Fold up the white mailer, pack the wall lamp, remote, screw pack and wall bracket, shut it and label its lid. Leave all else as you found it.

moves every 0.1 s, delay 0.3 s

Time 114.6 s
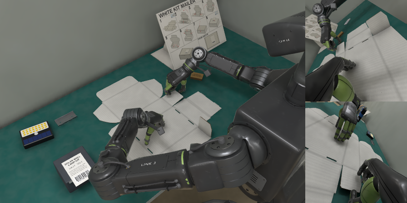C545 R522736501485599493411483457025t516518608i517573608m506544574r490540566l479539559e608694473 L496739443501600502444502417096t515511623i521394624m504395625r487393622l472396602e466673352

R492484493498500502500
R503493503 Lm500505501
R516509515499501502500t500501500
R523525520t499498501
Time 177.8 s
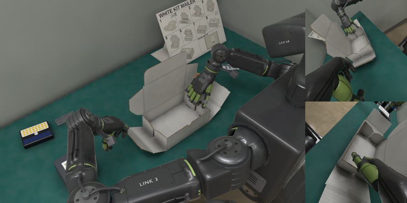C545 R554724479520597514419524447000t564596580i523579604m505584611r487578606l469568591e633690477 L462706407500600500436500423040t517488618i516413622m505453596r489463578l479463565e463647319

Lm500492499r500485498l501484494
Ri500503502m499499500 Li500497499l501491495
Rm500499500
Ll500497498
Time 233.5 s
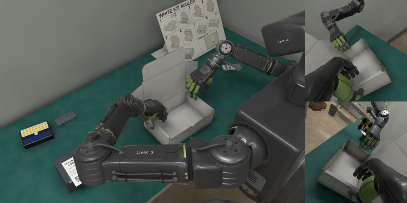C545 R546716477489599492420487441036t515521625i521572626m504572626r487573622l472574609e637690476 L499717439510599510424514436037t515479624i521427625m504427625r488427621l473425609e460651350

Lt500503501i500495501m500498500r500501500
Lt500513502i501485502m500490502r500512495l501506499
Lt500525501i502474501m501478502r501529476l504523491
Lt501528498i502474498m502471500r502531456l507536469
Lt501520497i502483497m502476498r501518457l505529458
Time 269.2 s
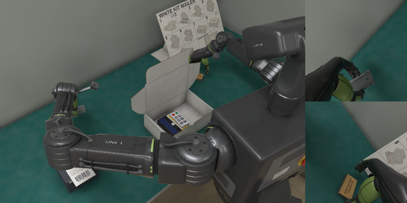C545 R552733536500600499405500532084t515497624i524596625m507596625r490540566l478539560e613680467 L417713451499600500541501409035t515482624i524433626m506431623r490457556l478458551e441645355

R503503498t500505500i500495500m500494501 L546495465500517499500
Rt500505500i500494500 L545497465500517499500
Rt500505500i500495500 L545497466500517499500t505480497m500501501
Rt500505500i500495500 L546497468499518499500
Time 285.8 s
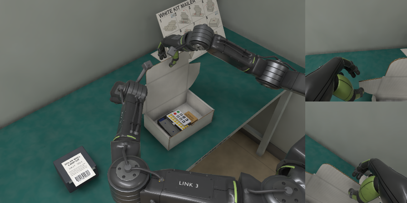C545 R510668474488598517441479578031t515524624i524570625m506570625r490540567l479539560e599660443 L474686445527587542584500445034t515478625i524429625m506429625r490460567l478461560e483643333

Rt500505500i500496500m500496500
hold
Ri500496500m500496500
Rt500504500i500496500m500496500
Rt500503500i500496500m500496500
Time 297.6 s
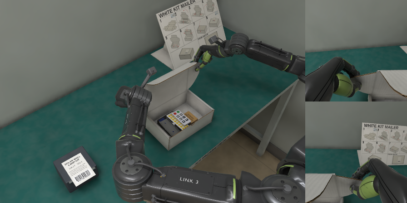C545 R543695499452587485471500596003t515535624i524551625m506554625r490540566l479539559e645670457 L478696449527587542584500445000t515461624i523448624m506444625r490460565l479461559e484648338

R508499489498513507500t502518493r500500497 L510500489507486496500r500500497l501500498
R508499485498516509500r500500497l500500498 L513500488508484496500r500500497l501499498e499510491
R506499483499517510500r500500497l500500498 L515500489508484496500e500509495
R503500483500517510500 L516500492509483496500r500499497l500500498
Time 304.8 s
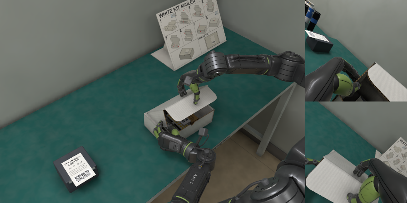C545 R531694450507599492441511580052t515513625i524580625m506580626r490540566l479539560e615660453 L505714433480524595597515517001t514460624i520443626m505445624r490457556l478458551e508699325

hold
Li496515494
R502499500
R502499501
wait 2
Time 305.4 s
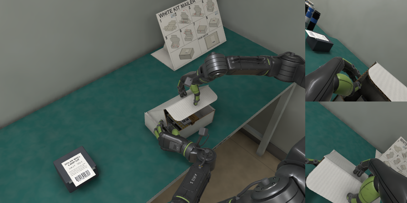C545 R531694450506600492441510580052t515513625i524580625m506580626r490540566l479539560e616661453 L505714434480525595598514516001t516460624i524443626m506446624r490457556l478458551e508699325

hold
Lt497492497i499508497m500502499
Lt500499500i500501500m500501500
Lt500502500i500498500m500498500
Lt500504500i500496500m500496500
Lt499510500i500492499m500489500r500501502l500501501
Lt499510500i500492499r500500504l501502505
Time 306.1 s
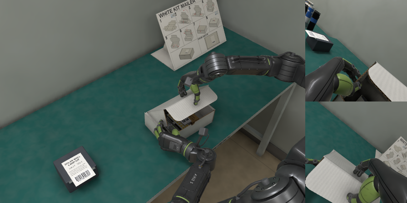C545 R531694450506599492441510580052t515513625i524580625m506580626r490540566l479539560e616661453 L506714434480525595598515516002t516461624i524442626m506445624r490457556l478458551e508699325

Li499494499m500493501r500501504l500502504
Li499499500r500502506l501502504
Lr500502505l500501504
Lr500501504
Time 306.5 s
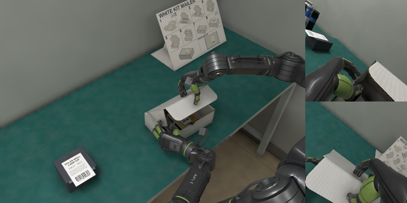C545 R531694451506599492441510580052t515513625i524580625m506580626r490540566l479539560e616661453 L506715434481525595598515515019t515469624i524435625m506436624r490458558l478459552e508699325

Ll500500503
Lr500500502
hold
Rt500500499
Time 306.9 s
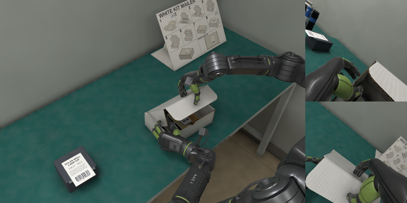C545 R531694451506599492441510580052t515513625i524580625m506580626r490540566l479539560e616661453 L506715434481525595598515515023t515472624i523434625m506434625r490459565l478461558e507699325

L505498493t500504500i500497500m501496500e503504493
L513498481e510511480
R503500499503500503500 L514494471498502501500t500509500i500492500m500492500e510510469
R505503499509500507500 L506488469494505502500m500494500e501500464
R505507499514500510500t500500501 L496483472490507503500
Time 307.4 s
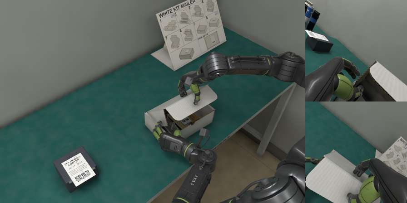C545 R531694451506599492441510580052t515513624i524580625m506580626r490540566l479539560e616661453 L507714432481525595598515515027t515474624i523432625m506432625r490460566l478461559e508700324

R504509501515500511500 L489480475486509504500
R502511503513499510500 L486480478485510505500
R499513504511499508500 L486481480485511505500
R497515505507500505500e504507499 L489484485486511506500t500496500i500501500m500501500
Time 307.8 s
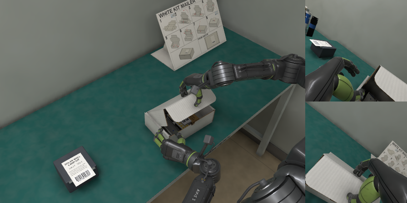C545 R532695451497600504441495580052t515513624i524580625m506580626r490540566l479539560e619663454 L509711420486533593598518508041t515481624i523426625m506425625r490460566l478461559e508699309

R497516507503500503500t499501500 L492489491488512507500t501489499i500505499m500505499r500500498l500500499
R497516508501500501500 L495495497489513508500t500495500i500502500m500502500r499500500l501500500
R497517508 L496498501489514509500t501490498i500506499m500506499r500500498l501500498
R500517504503500502500t499503500 L496499502490514509500t500505501i500499501m500499501r500500501l500500501
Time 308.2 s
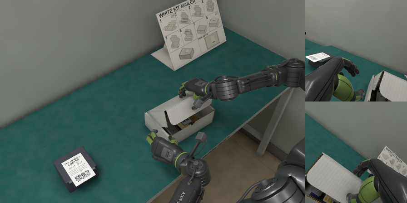C545 R531701453485597520442475578053t515512625i524580625m506580626r490540566l479539560e623667454 L502703411498555584595526485039t515480624i523426625m506425625r490460566l478461559e496683299

R505517497508500505500t499504500 L496499502491513509500l500500501
R509515491509500507500t499505500 L497499502491513509500
R510512489506500505500t499506500 L498499502490514509500m500499500
R509509490t500505500i500498500m500497500 L497498502490514509500
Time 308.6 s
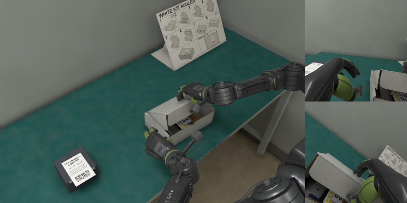C545 R530708455483596523443472577055t515510624i524580625m506580626r490540566l479539560e624670453 L500703411506568573586533461030t516474624i523429625m506429625r490460565l479461559e492673295

R509508490t500509500i500494500m500493499r500500498l500501498 L497498502491513509500
R509507490497500498500t500508499r500500497e501501500 L497499502491513509500
R508507490492500494500m500490498r500500497l501500497 L498499502490514509500
R507507492489501492500r500500497l501500498 L498498503490514509500
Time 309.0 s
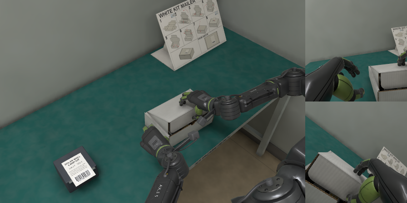C545 R532712451478593530444463574059t515510625i524583625m506584626r490541566l479539560e627676451 L499704412510578562573536442036t515479625i523428626m506427625r490460566l479461560e489666295

R506508494489501492500t500497500i500503500m500502500r500500502l500500502 L497499503490513509500e493483508
R505510495489500492500r500500502l500500502 L497500503491513509500
R504510496489500492500i500504500 L498499503491514510500
R503508497492500494500r500500501l500500501 L498499502490514509500
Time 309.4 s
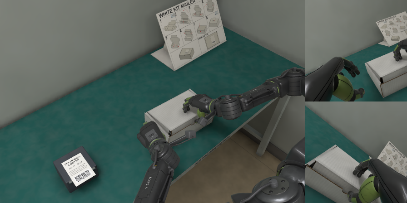C545 R535715447484596521443474578045t515518624i524577625m506578625r490541563l479539557e627676451 L497704412510588547554535424037t515479625i523428626m506427625r490460566l479461560e486660297

R502504499496500497500 L497499502490513509500
Ri500499500 L498500503490513509500
L498500503490514509500
L499499502493511507500
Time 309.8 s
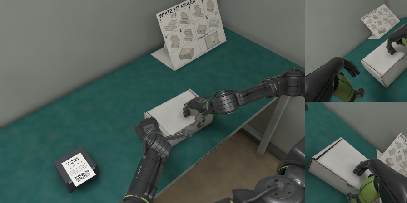C545 R537719445495600506441492580053t515514624i524582625m506582625r490541565l479539559e626676451 L495704413505595530530527409037t515479625i523428626m506427625r490460566l479461560e484654301

Ri500498500m500498501 L500499501497505504500
hold
Rm500497501
Rm500497500
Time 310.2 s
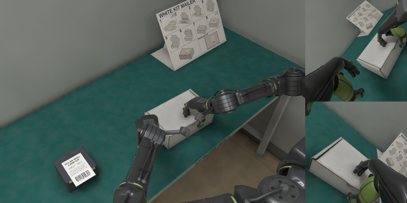C545 R537719445495600506441492580053t515514624i524581625m506582625r490541566l478539559e626676451 L494705414499598518511518402037t515479625i523428626m506427625r490460566l479461560e482649307

hold
Rm501496500
L502499501
Ri500501500
hold
Rm500496500
hold
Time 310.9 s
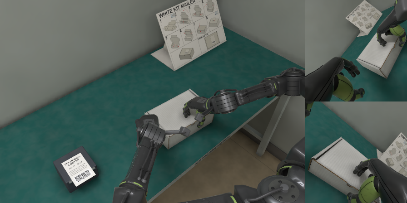C545 R537719445495600506441492580052t515514624i524580625m506581625r490541566l478539559e626676451 L494705414498598518511518402037t515479625i523428626m506427625r490460566l479461560e482649307

R503498500t500506500i500494500m500492500 L500499498t500498500i500502500m500501500
R505482505499497499500t500512500i500488500m500487500 L491500490503497502500t500493499i500504499m500503499r500500499l500500499
R506466513499494499500i500488500m500488500e509480512 L482500481507494503500t500498500i500502500m500501500r500501500l501500500
R505471522499488500500t500510500i500488500m499488500e517476515 L479499477509492503500t500499500m500502500
R505487528499483499500t500509500i500495500m500495500e523482513 L478500477509492504500r500500501l500500501
R506496532499482499500t500502500i500495500m500495500 L478501478509493504500m500501500
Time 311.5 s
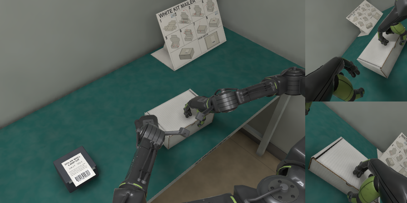C545 R538717446496600505439493579041t515518624i524575626m507574625r490541566l478539559e626675452 L492705413497598519513520403033t515477625i523429626m506428625r490460566l479461559e483650305

R505497533499481499500t500503500i500497500m500498500 L478501478509493504500
R505497532499481499500m500498499 L478501478509492504500
R505496531499481499500t501508498i499495499m500495498r500500499l501500499 L478501478509492503500
R505496531499481499500t500502500i500498500m500499500r500499500l501500500 L477501477509493503500
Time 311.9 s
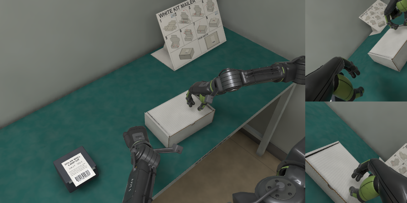C545 R540709457497600503423496564020t515529624i524565626m507564626r490541566l478539559e635667457 L481705403489594532522534408031t515476625i523430626m506430625r490460566l479461560e486650291

R505497532499481499500t500506498i499496499m500497499r500500499l500500499 L477501477509492504500
R505497532499481499500t499498501i500502500m500503501r500500501l500500501 L477501478509492504500
R505496529500483499500 L477501478509492504500
R503498517500489499500 L477501478508492504500
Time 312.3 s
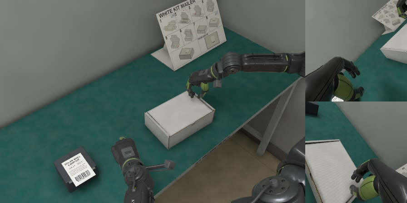C545 R541708469498600501409498542012t516533623i523560625m507560624r490541565l479539559e641662460 L471706395481589541529546416031t515476625i523430626m506430625r490460566l478461560e491650280

R502499505 L477501478509492504500
L477501478509492503500
L477501478509492503500
L478501479509492504500
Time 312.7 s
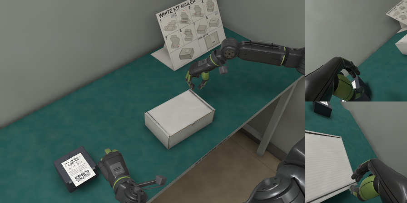C545 R543708482500600500402500518014t515532624i523561625m507562625r490540566l479539560e639660460 L460707385470581550535558427031t515476625i523430626m506430625r490460566l478461560e494647275

L480500480509493504500
L488499488
L497499496502499501500
hold
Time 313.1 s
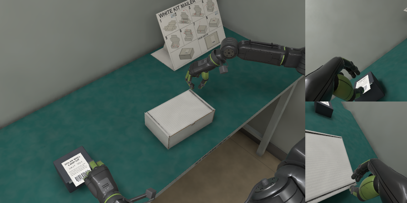C545 R543707482500600500401500516015t515532624i523562625m507562625r490540566l479539560e639660460 L448707375459571557540571442031t515476625i523430626m506430625r490460566l478461560e495646273

hold
L497512502505499504500
L493525504511499509500
L492531505514499511500e495544524
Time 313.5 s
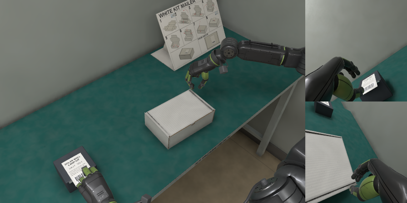C545 R543708482500600500401500516015t515532624i523562625m507562625r490540566l479539560e639660460 L445707372455567560540575447031t515476625i523430626m506430625r490460566l478461560e495646273

L492528506514500510500
L492519511510500508500
R502499500 L491513514505500504500
L488505516
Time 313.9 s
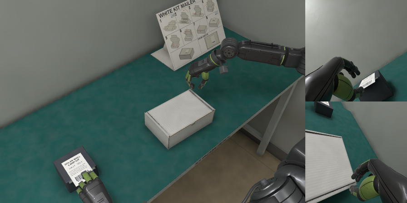C545 R543708482500600500401500516015t515532624i523562625m507562625r490540566l479539560e639660460 L443714373450556566534583455031t515476625i523430626m506430625r490460566l478461560e493659279

L489502515
L494499509
hold
L500498499500499501500
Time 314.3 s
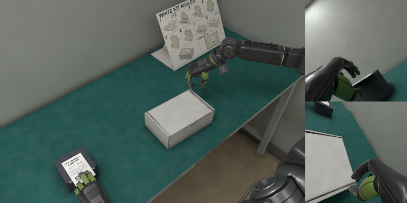C545 R543708482500600500401500516015t515532624i523562625m507562625r490540566l479539560e639660460 L437722379446542573526591466031t515476625i523430626m506430625r490460566l478461560e493671288

L501498499t500495500i500506500m500505500
hold
Lt500495500i500507500m500505500
Lt500495500i500507500m500505500
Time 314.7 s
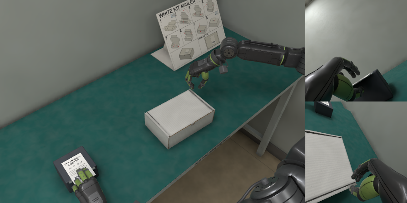C545 R543708482500600500401500516015t515532624i523562625m507562625r490540566l479539560e639660460 L435722381445542572526591466031t515476625i523430626m506430625r490460566l478461560e493672290

Lt500496500i500507500m500505500
Lt500496500i500507499m500505500
Lt500495500i500507499m500505500
Lt500495500i500506500m500505500
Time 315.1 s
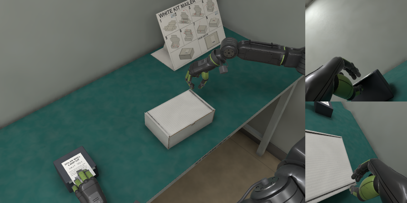C545 R543708482500600500401500516015t515532624i523562625m507562625r490540566l479539560e639660460 L435722381445542572525591466018t515470625i523438626m506436625r490460566l478461560e493673290

Lt499495500i500505500m500505500
Lt499495500i500501500m500505500
Lm500505500
Lt501492497i499506498m500503498r500500499l500500499
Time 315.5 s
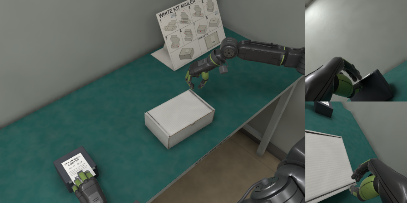C545 R543708482500600500401500516015t515532624i523562625m507562625r490540566l479539560e639660460 L435722381445542572525591466005t516465625i524446626m506442625r490460566l478461560e493673290

L501499500t503477490i497515494m499510494r500500497l501500498
L505497495t505465481i494521490m498516489l501500497
L510494489t505463478i493522489m498518489r500500497
L513493485t505464479i492523489m498518489r500500497l501500497
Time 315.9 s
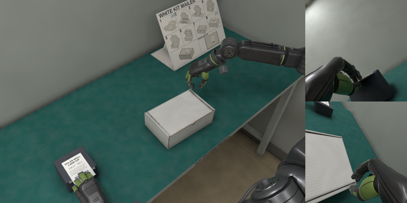C545 R543708482500600500401500516015t515532624i523562625m507562625r490540566l479539560e639660460 L436722381445542572525591466000t515461625i524446626m507446626r490460566l478461560e493672290

L513489485r500500497
L513483485502500501500t505468481i492524487m498519488r500500497l501500498
L512475486503500502500i493524487r500500497l500500498
L512471486504500503500t506467481l500500498
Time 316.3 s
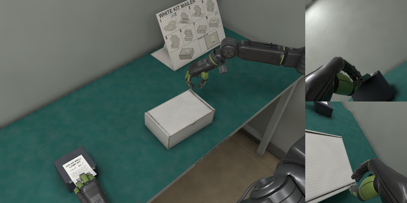C545 R543708482500600500401501516015t515532624i523562625m507562625r490540566l479539560e639660460 L438720378445542572525591467000t515456623i525447626m506447625r490460563l479461557e493669287

L512470486504501504500i493522488r500499497l500500498
L512469486505501504500
L511471487505500503500
L507482492r499499499l500499499
